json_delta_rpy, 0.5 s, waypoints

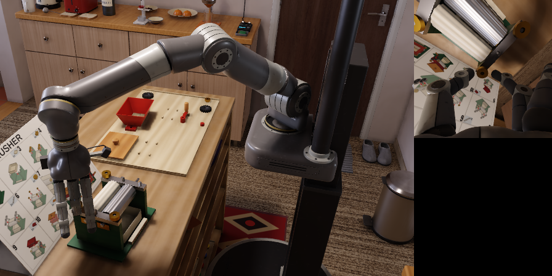R 549 509 148, 0 1 -100, -54 84 0, 37, tips 0 -31 176, 30 125 157, 0 29 178, -30 123 158. Base. Camera 37 1229 877, 19 -82 -53, -97 -25 4

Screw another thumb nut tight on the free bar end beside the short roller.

{"arm": {"position": {"x": 0.0, "y": 0.0, "z": -4.0}, "rotation": {"roll": -0.4, "pitch": -0.2, "yaw": 17.6}, "thumb": {"thumb_x": 0.0, "thumb_y": -0.9, "thumb_z": -0.1}, "index": {"index_x": 0.0, "index_y": -0.9, "index_z": 0.8}, "middle": {"middle_x": 0.0, "middle_y": -0.3, "middle_z": 0.0}, "ring": {"ring_x": 0.0, "ring_y": 2.0, "ring_z": -1.3}}, "base": {"forward": -0.1, "left": 0.0, "turn_left": 0.0}}
